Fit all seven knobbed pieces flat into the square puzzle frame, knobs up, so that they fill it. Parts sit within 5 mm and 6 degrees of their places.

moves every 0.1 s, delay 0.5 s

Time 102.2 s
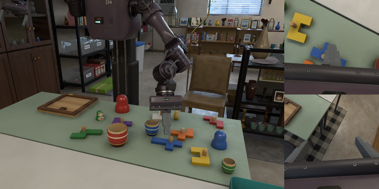C521 R316518570496573432404477481110e377479667 L523599404503586450400501495000e545545513

hold
L501501502
hold
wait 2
L505500511500500500540e504505508
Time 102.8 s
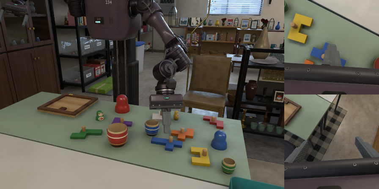C521 R316518570496573432404477481110e377479667 L523598404503586450400501495000e545545513

L509500522500500500540
L510501525500499501540
L509501522500499501540
L505501513500500500536
hold
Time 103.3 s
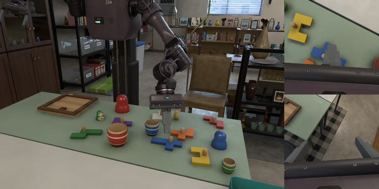C521 R316518570496573432404477481110e377479667 L523598404503586450400501495000e545545513

hold
hold
hold
hold
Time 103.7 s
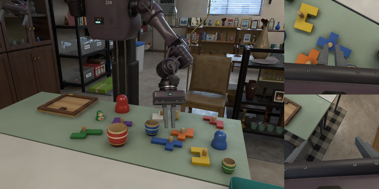C521 R316517570496573432404477481110e377480667 L527598414503586450400500494020e551548522

L501509497
L502517491
L501519490
L500517491500500500500
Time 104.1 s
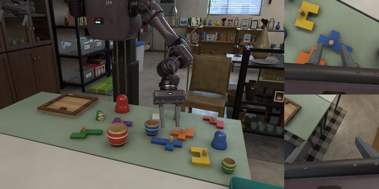C521 R316518570496573432404478481110e377480667 L527598414503586450400500495042e551547522

L501515494
L501511497
L501507500
hold
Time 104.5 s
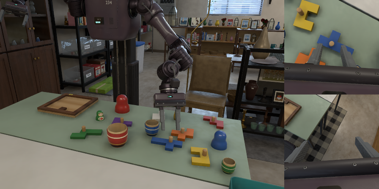C521 R316518570496573432404477481110e377480667 L527602412503587450400500495042e550547521

hold
L500500501500500500460
L500500500500500500460
L500501500500500500460
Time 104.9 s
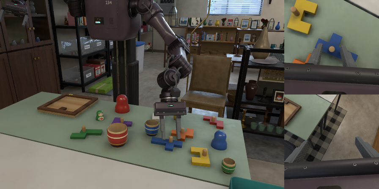C521 R316518570496573432404477481110e377480667 L527608409503587450400500495042e548547519

hold
L500501501500500500465
hold
hold
hold
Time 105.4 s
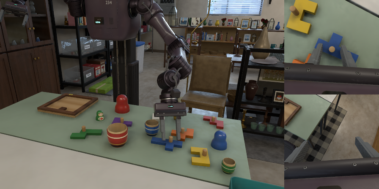C521 R316518570496573432404477481110e377480667 L527608409503587450400500495042e548547519

L501500501
L501495501
L501490500
L500484500
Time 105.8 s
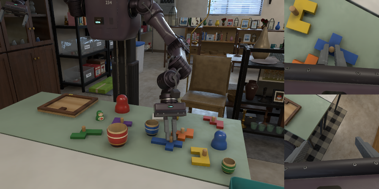C521 R316518570496573432404477481110e377480667 L527608409503587450400500495012e548547519

L500481501e498499498
L500483501
L500487501
L501492500
hold
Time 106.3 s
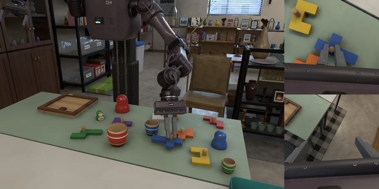C521 R316518570496573432404477481110e377480667 L527604409503587450400500495012e549547518

hold
hold
L498485502500501500500
L494470506500503500500
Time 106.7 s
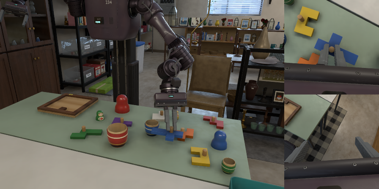C521 R316518570496573432404477481110e377479667 L527598409503587450400500495012e549546518

L481471515500509500500
L468482524500515500500e497506504
L462491529500518500500e496508506
L460496530501518501500e497507506
L460499530501519501500e499504505
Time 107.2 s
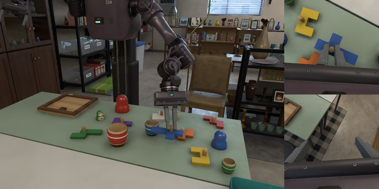C521 R316518570496573432404477481110e377479667 L527595409503587450400500495012e549546518

L459499530500519500500e508495502
L459499530500519500500e516485498
L460499530500519500500e519479494
L460500531501519501500e516479492
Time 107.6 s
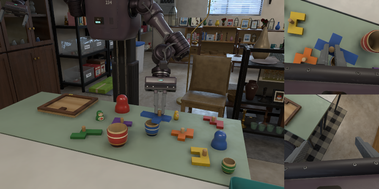C521 R316518570496573432404477481110e377480667 L512586420491587451402501518012e548549521

L460500532501520501500e510483490
L460500532500519501500e503489490
L460501532500519500500e496497491
L461501531500519500500e493496489
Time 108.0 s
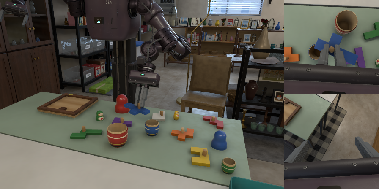C521 R316518570496573432404478481110e377479667 L496585431480587454409501542012e552546522

L461501531501519501500e491497487
L462502531501519501500e490497485
L462503532500519500500e486501486
L462502531500519500500e483501485
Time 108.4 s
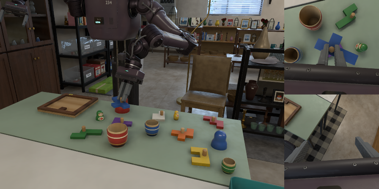C521 R316518570496573432404477481110e377480667 L479584445467587462425500566012e557540518

L462503532500519501500e481501485
L462503532500518501500e480499483
L462504532500518500500e476499482
L463507531500518500500
